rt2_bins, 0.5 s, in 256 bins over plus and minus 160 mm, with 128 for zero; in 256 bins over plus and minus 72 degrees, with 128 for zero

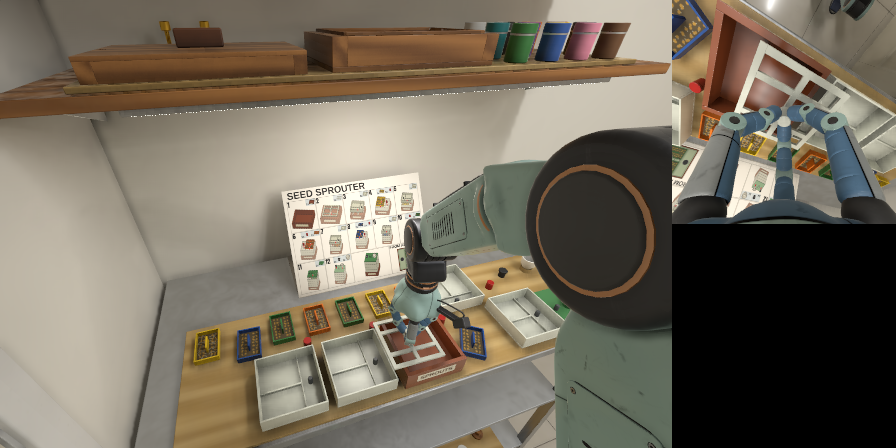R 414 -79 104, 2 0 -100, 2 100 0, 10, tips 0 -12 146, 11 6 146, -12 8 146. Base. Head -16 34. Camera 60 185 662, 80 -23 -56, -28 -96 0

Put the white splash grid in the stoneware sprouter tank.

0 128 100 128 128 128 128 255 128 124 130 133 131 132 124 130 131 128 128 128 128 128
